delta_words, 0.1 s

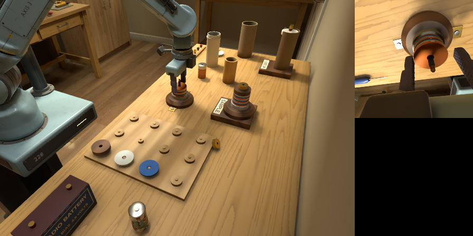R 10 402 702, 1 100 1, -45 1 -89, 58. Camera 473, -1 63 78, 100 2 0

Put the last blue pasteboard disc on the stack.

R up 7 away 1 open 6
